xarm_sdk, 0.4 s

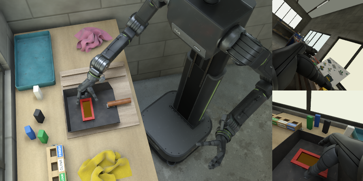R 539 -201 88, 24 47 -85, 89 -46 0, 55, tips 13 -7 104, 13 85 105, 5 37 62, -8 33 54, -18 32 48. L 354 364 241, 94 -35 1, -33 -91 -26, 81, tips 13 10 103, 18 -89 104, 3 -89 105, -11 -90 102, -24 -88 86. Base. Camera 811 451 1344, -34 -37 -86, -77 64 2
right.set_servo_cartesian([539.0, -201.2, 88.4, -179.9, -31.8, 62.4])
right.set_gripper_position(584)
right.move_thumb(12.6, -7.0, 104.3)
right.move_index(13.0, 85.2, 105.1)
right.move_middle(5.3, 36.7, 61.9)
right.move_ring(-7.8, 33.2, 53.7)
right.move_little(-17.5, 32.3, 48.5)
left.set_servo_cartesian([354.4, 363.6, 241.5, -88.5, -74.8, -111.7])
left.set_gripper_position(850)
left.move_thumb(12.6, 10.3, 103.3)
left.move_index(17.8, -89.0, 104.3)
left.move_middle(3.3, -89.5, 105.3)
left.move_ring(-10.6, -90.1, 102.1)
left.move_little(-23.6, -87.9, 85.7)
base.move(0.0, 0.0, 0.0)

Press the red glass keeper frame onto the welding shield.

right.set_servo_cartesian([479.6, -233.1, 142.6, -180.2, -45.7, 63.0])
right.move_thumb(12.6, -7.2, 104.4)
right.move_index(13.1, 85.2, 105.5)
right.move_ring(-8.3, 34.2, 55.3)
right.move_little(-17.5, 32.3, 49.1)
left.set_servo_cartesian([353.5, 362.9, 242.0, -88.3, -74.7, -111.9])
base.move(-0.1, 0.0, 0.0)
